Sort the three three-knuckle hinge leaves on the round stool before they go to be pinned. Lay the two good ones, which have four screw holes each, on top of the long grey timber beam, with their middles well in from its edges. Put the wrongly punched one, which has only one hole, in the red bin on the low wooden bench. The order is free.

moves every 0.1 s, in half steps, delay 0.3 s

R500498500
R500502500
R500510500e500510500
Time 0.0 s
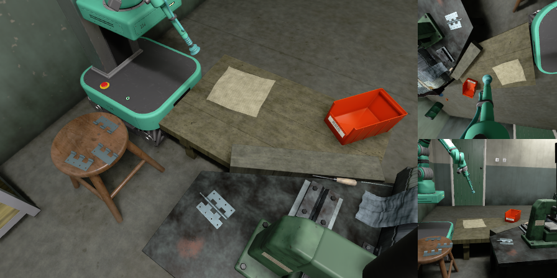C557 R485611401545589500438532572040e422481469

R500520500e500522500
R500528500e498532502
R500536500e500538500
R500546500e502542496
R500548500e501542494
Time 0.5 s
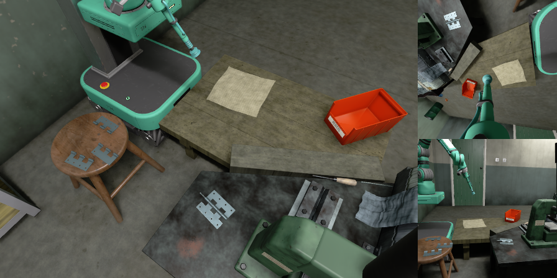C557 R485616401545589500438532572040e423486469

R500542500e500540498
R500538500e500540500
R500538500e500540500
R500540500e500540500
R500538500e500540502
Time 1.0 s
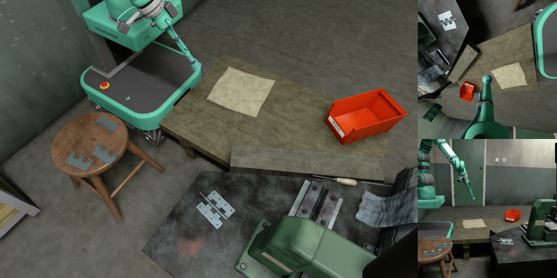C557 R485628401545589500438532572040e423497468

R498538500e500540502
R500536500e498540502
R500538500e500540500
R500538500e500540500
R500538500e500540500
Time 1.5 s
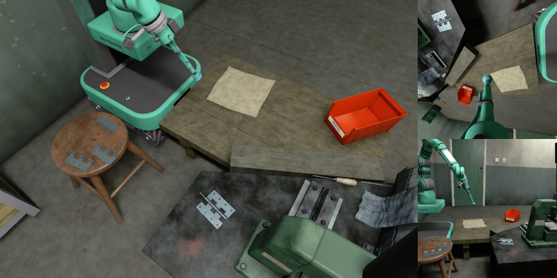C557 R485639401545589500438532572040e423508468

R500538500e500540500
R500538500e500540500
R500538500e500540500
R500540500e500540500
R500538500e500540500
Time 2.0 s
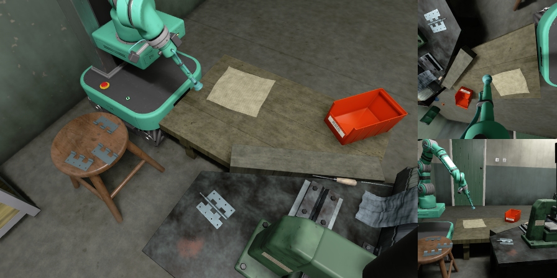C557 R485650401545589500438532572040e423519468

R500538500e500540500
R500538500e500540500
R500536500e498538502
R500528500e497536506
R500518500e497528508
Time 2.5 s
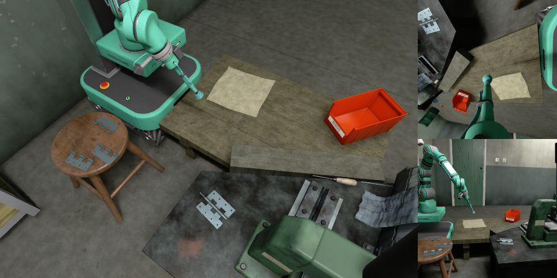C557 R485662401545589500438532572040e423530468

R500508500e498514504
hold
hold
hold
hold
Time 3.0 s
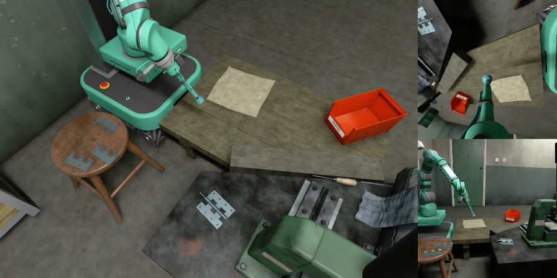C557 R486666401545589500438532572040e422536469

R481498478495502505500
R460498454489502509500
R444496438484504516500
R434496431480506522500
R425496428479506525500
R421496431477506525500
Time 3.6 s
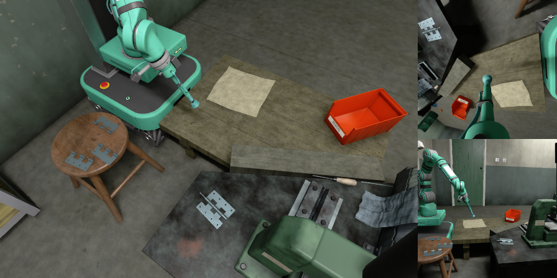C557 R478666392539592492437533570040e422536469

R418498435475506525500
R414498438475506523500
R413498442476506519500
R409500446478506517500
R408502452480504514500
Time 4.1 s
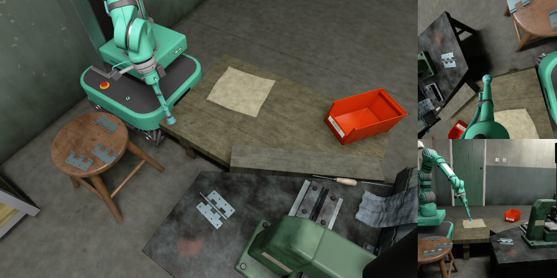C557 R456665373519594471433534566040e420535469

R406500457483504512500
R403502461487502510500
R399504463493502509500
R398504468501504510500
R398504474509504509500
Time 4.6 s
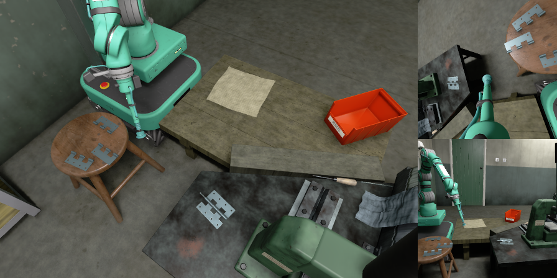C557 R431665360508589455431537562040e416536468

R397504478517502508500
R397506482525502507500
R402506485531502506500
R404508491535500506500
R407510495536500502500
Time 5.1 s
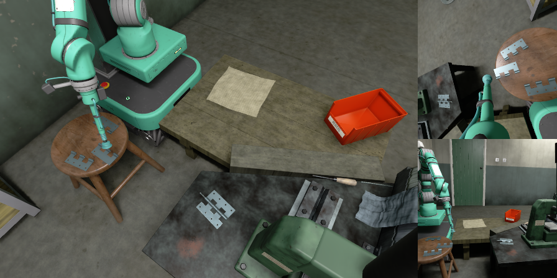C557 R403667352501594465430525567040e410539456

R411512498534502500500
R424518501526500499500
R440524503518500500500
R466518502510500501500
hold
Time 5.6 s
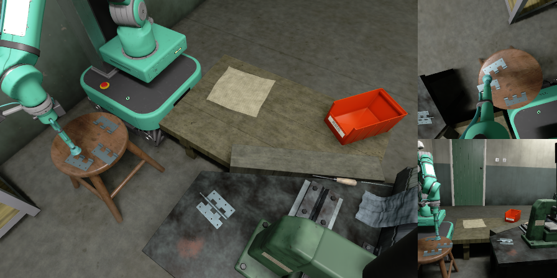C557 R378670350500600496430503571040e399549436

R500498500
hold
hold
hold
hold
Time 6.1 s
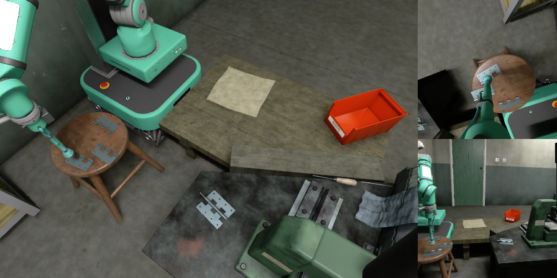C557 R374673350500600500430500571040e397552432

R502496502
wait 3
R498520500500500500460
R496542500
R496554502
R496552500
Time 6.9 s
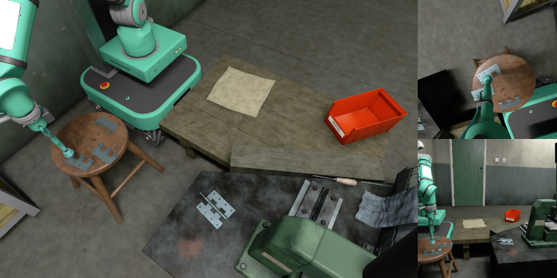C557 R374673350500600500430500571040e397553432

R498548500
R500540500
R502528500
R502520502
R500508500
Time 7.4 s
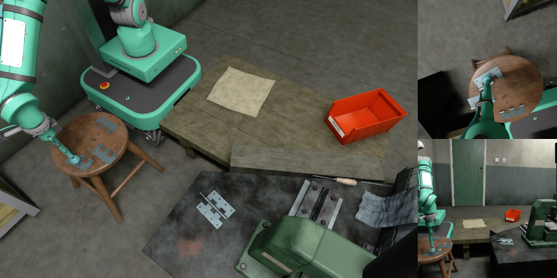C557 R373687350500600501430500571000e395558427

R500502500
R500492500
R500476500
R500456500
R500444500
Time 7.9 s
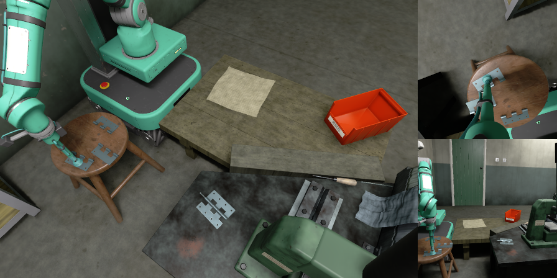C557 R373690351500600500430500571000e395559427

R500440500
R500446500
R500468500
hold
hold
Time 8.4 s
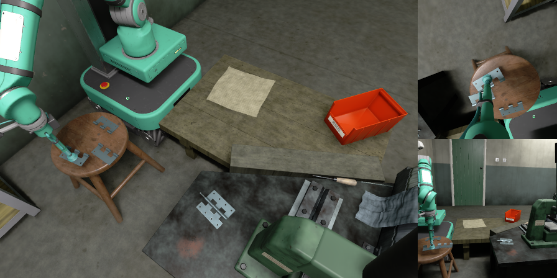C557 R373678351500600500430500571000e396553432

hold
R500498500
hold
R513492492496502500500
R534480480490502501500
R559476467482502504500
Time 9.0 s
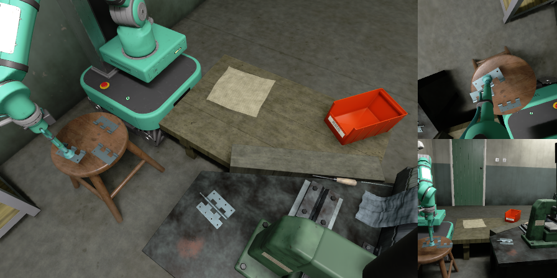C557 R373675351500600500430500571000e396553432

R581482456474504503500
R593490453470508501500
R595494455466512498500
R596496461465512494500
R595496465465514492500
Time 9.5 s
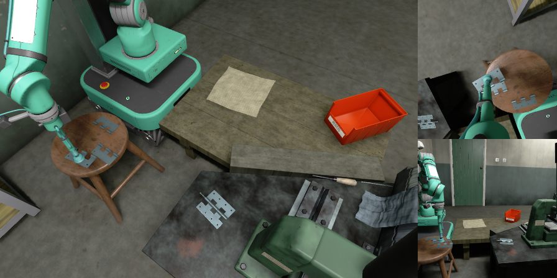C557 R391671341497598482433511573000e405548438

R597498469466516488500
R601500470470516483500
R604500474475516479500
R606500478481518476500
R607500482487518473500
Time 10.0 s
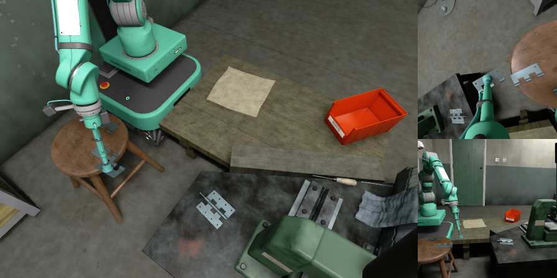C557 R418671332501588453446540574000e415546445

R609504485493520473500
R609506489499520472500
R610504493503520471500
R610504497505520471500
R611506501505520471500
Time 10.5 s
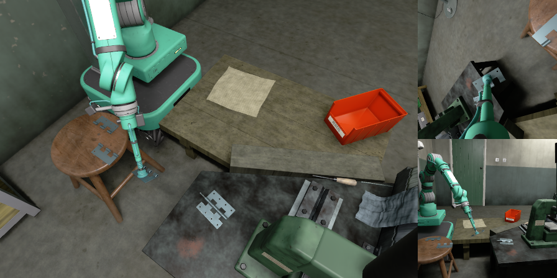C557 R447671328511582444472557577000e423548444

R610506507507520473500
R610508509509522473500
R608508514509522473500
R607510518509520475500
R607510522511518477500
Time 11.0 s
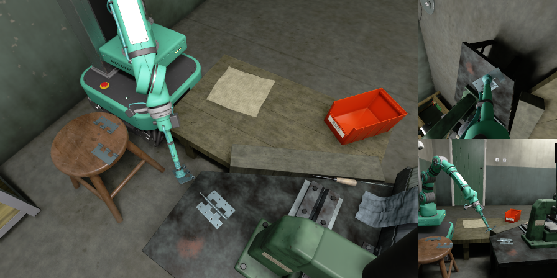C557 R477673329521582446503555584000e433552441

R608510526518518480500
R606510528522520483500
R604512530527518489500
R601514535530516495500
R597512537532516500500
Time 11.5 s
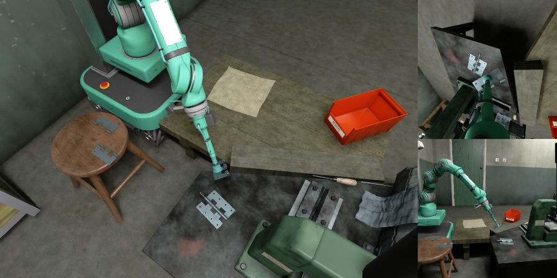C557 R506676336527584453530539587000e445556439

R591510538531514506500
R583510537529512509500
R573510536527512509500
R562510531521508512500
R554512528518506512500
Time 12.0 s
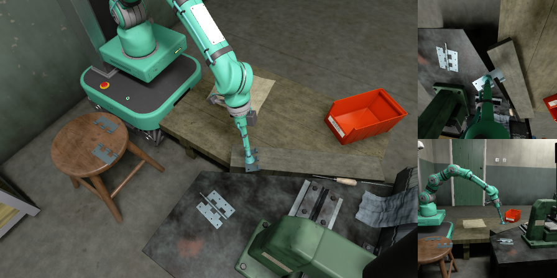C557 R532679347519595475542515589000e462568433

R550512528517506510500
R543520523515504510500
R534532518513504511500
R528542517511504509500
R522544514509502507500
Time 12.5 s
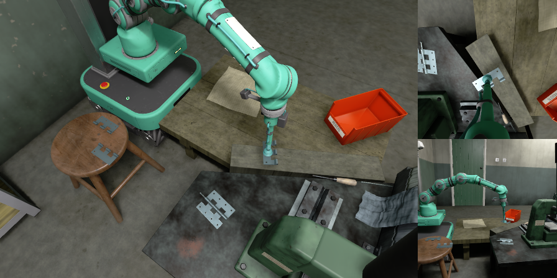C557 R547683355507599492547504588000e476586428

R513550507507500505500
R504552502
R502540500
R500522500500500500500
R498510500
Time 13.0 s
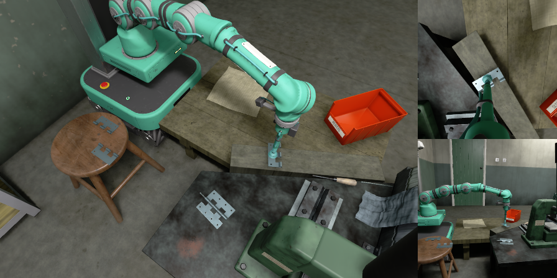C557 R552696358500600499548500588000e483606424

hold
hold
hold
hold
hold
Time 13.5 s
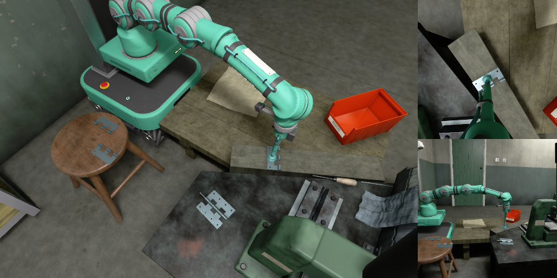C557 R552700358501600499548500588000e483607424

R498500500
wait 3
R500498500500500500530
hold
hold
R500500500
hold
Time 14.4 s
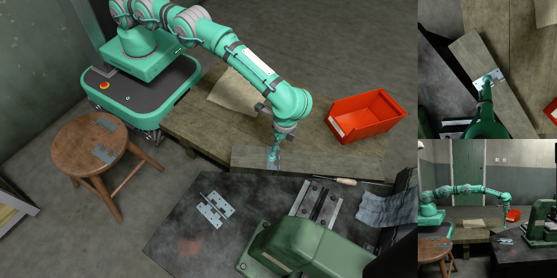C557 R552700358501600499548500588000e483607424

hold
R498488500
R498470500
R496454498
R489444495496500496500
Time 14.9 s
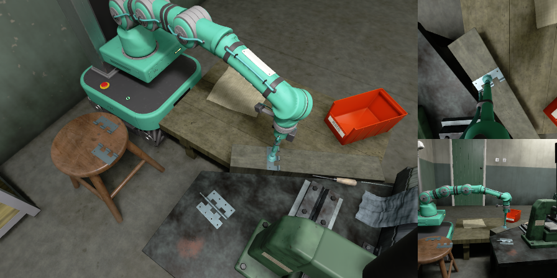C557 R552699358500600499548500588040e483607424

R483440496491500493500
R477442495491500491500
R469464492491500491500
R462478488489500491500
R458482489489500491500
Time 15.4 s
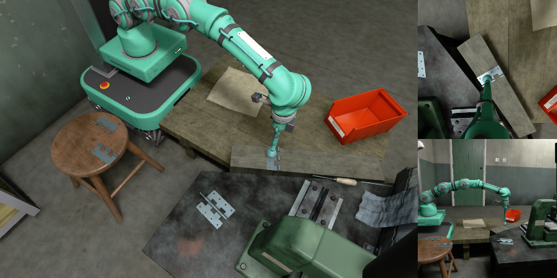C557 R548686356505600494548503588040e478590427

R456482489489500491500
R452484487487500489500
R444486486485500490500
R438488487482502488500
R436488487480502488500
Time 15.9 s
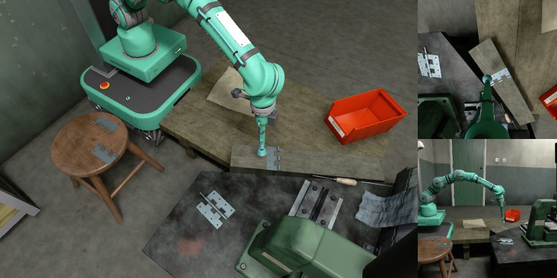C557 R537681353515598483549508587040e466572433

R426488486479500490500
R418486485479500490500
R408486487477502491500
R400484489475502493500
R394484492480502498500
